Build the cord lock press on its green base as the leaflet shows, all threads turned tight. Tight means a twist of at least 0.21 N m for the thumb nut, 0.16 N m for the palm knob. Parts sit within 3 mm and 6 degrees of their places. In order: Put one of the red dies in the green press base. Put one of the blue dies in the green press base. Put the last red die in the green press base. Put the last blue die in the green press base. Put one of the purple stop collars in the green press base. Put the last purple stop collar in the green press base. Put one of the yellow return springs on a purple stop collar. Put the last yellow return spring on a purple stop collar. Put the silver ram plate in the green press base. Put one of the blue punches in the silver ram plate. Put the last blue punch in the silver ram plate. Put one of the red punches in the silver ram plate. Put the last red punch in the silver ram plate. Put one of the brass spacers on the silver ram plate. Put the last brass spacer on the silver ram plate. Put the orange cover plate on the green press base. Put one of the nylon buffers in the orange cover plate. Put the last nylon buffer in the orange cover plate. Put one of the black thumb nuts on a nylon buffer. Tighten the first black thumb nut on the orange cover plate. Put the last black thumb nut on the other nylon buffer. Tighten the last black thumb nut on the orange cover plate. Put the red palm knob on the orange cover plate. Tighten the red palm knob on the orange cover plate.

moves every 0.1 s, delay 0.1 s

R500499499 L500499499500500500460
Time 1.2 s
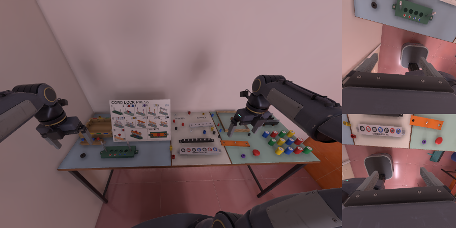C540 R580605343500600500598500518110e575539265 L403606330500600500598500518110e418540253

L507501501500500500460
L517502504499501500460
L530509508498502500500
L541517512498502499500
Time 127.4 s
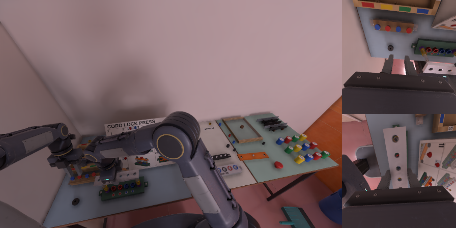C540 R439651315500600500482500598042e506556299 L391648318505597474598500518028e406550268

hold
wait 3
R502499500
hold
hold
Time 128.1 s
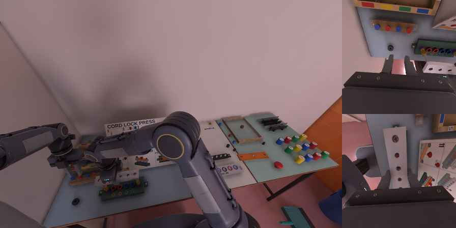C540 R439652316500600500482500598042e506555299 L391648318505597474598500518028e405550268

hold
R501502499
R501507498
R502512499
R502514499
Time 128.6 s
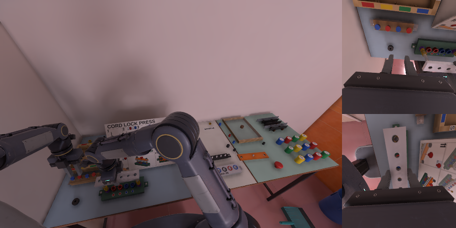C540 R439654315500600500482500598042e505556299 L390648318505597474598500518028e405550268

R501514499
R501514499
R501515500
R501516500
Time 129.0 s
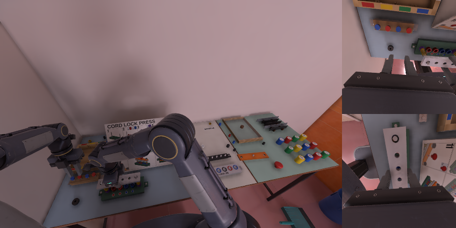C540 R439660316500600500482500598042e503558300 L391648318505597474598500518028e406550268

R501514499
R501509499
R501505499
hold
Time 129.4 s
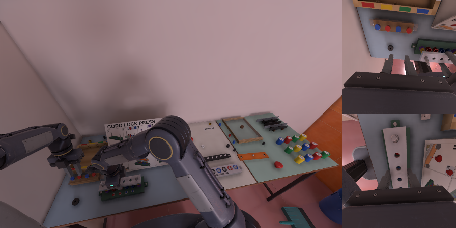C540 R439666316500600500482500598042e501561301 L391648318505597474598500518028e406550268

hold
hold
R501500499500500500510
hold
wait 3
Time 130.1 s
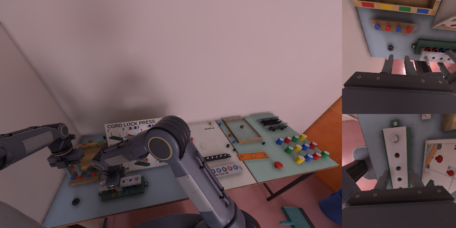C540 R439666315500600500482500598052e501561301 L390648318505597474598500518028e405550268

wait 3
R504489501 L501497501501496500503
R508478503 L500496502502492501500
R519469507 L500498503504487501500
R531468512 L500503505505483501500
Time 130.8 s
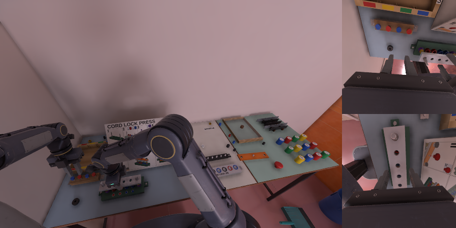C540 R440662316500600500482500598052e503559301 L390647319506597476597500523028e406550268

R541470517 L499506506505480502500
R547476520 L499508506504480502500
R550483521 L499509506504481503500
R551488521 L498510506504480503500
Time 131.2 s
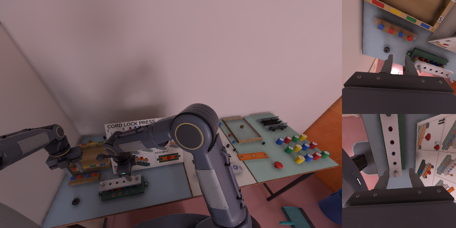C540 R455650322500600500482500598052e518550301 L390649321509598484588500547031e406550267

R551492521 L498510506504480503500
R551493521 L498510506504481503500
R550494521 L498511505504481504500
R551494521 L498511505504481504500
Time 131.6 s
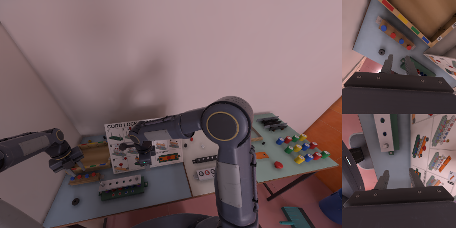C540 R475647331499600500482500598052e534546302 L388654324508599491572500570031e405550268

R552495522 L498512506503481504500e498503504
R549497520 L498512506503481504500
R543501518 L498513504502483504500
R536505515 L498512503502486504500
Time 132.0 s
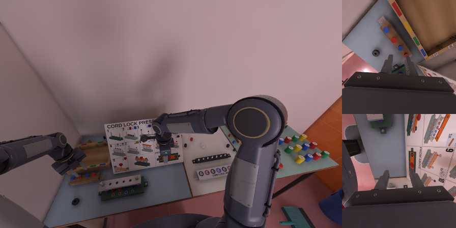C540 R496645340500600500482500598052e548544300 L387659326504600498550500587031e405551270

R525507510 L499511502502490503500
R516508506 L499510501501493502500
R508505502 L500506500
L500502500500499500500
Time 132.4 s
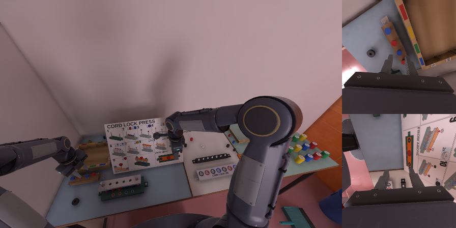C540 R507647345500600500482500598052e553544300 L386664328500600500535500594031e405552273

hold
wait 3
R500500499
hold
R500500499
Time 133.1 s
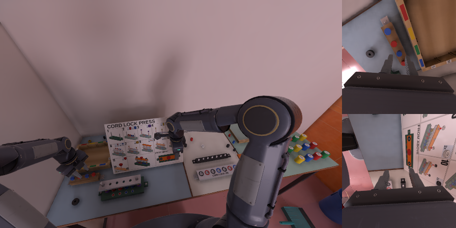C540 R507648345500600500482500598052e553544300 L386665328500600500534500594031e405553274

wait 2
L501507499
L502516499
L502520499
L501517500
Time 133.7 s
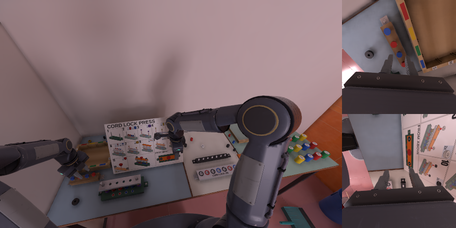C540 R507648345500600500482500598052e553544301 L386668328500600500534500594031e404554276

L500512500
L500507499
L501503499
L501501499
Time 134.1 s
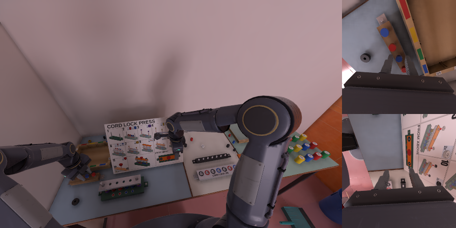C540 R507648345500600500482500598052e553544301 L386674328500600500534500594031e403556279

hold
L500499499500500500469
hold
hold
hold
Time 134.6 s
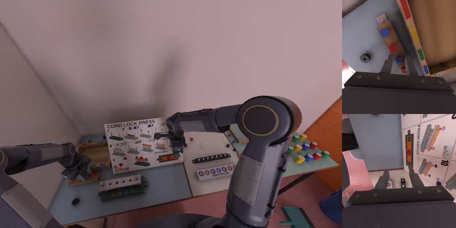C540 R507648345500600500482500598052e553544301 L386675328500600500534500594031e403557279

hold
hold
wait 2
L501487500
L503473499
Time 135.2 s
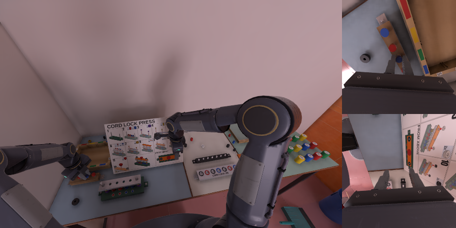C540 R507648345500600500482500598052e553544301 L386675328500600500534500594016e403557279

L514462497501499500500
L527458495500498500500
L541465493500497500500
L550474492500495500500
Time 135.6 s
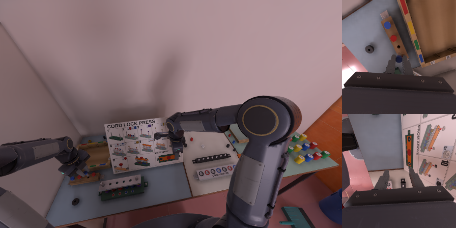C540 R507648345500600500482500598052e553544301 L391661327500600500533500594016e408550271

L556483491500493500500
L558487490499492500500
L557490490500492500500
L559490490500492499500
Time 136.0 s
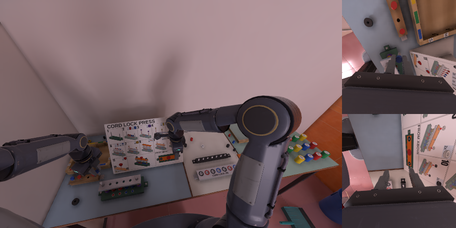C540 R507648345500600500482500598052e553544301 L413653324499600500525500597016e416543264

L559490490500492499500
L556491491500492499500
L551496491500494500500
L541502492500495500500
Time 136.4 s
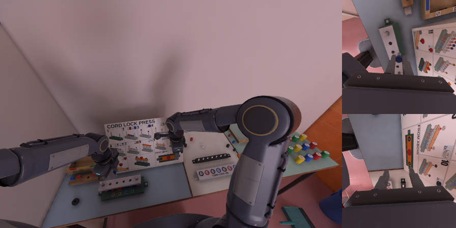C540 R507648346500600500482500598052e553544301 L436649320500600500514500599016e421541261

L530507495
L517509497500498499500
L508507498
hold
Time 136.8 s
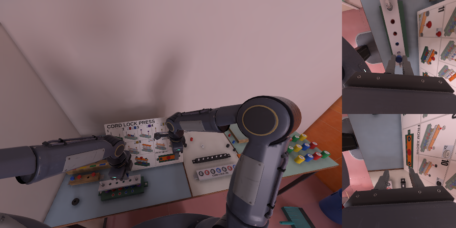C540 R507648346500600500482500598052e553544301 L449652318500600500509500600016e424541265

hold
hold
L501505500
L501510500
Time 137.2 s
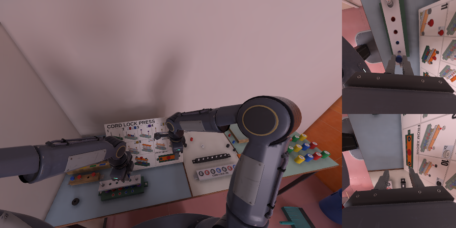C540 R507648346500600500482500598052e553544301 L450652318500600500508500600016e424541266

L501512499e499504512
L500511499
L500513499
L500516499
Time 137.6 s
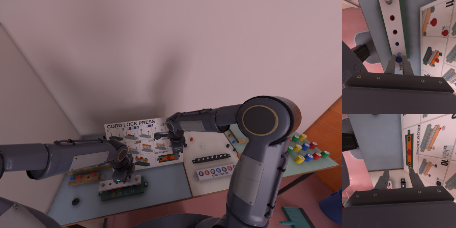C540 R507648346500600500482500598052e553544301 L450658318500600500508500600016e424542270

L500514499
L500511499
hold
hold
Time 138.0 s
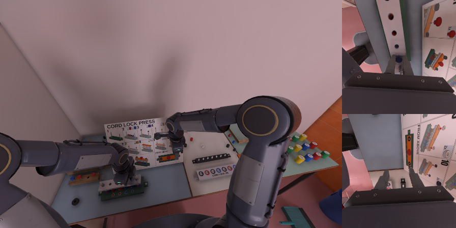C540 R507648345500600500482500598052e553544301 L450663318500600500508500600016e426543274

hold
L500500499500500500512
hold
hold
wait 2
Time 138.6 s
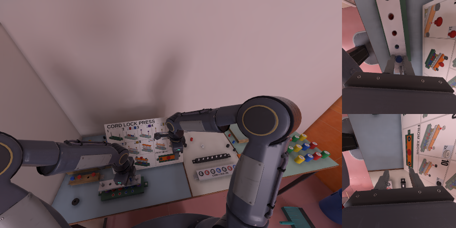C540 R507648345500600500482500598052e553544301 L450663318500600500508500600027e426544275

hold
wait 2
L497488499
L490477500500500500503
L474471501
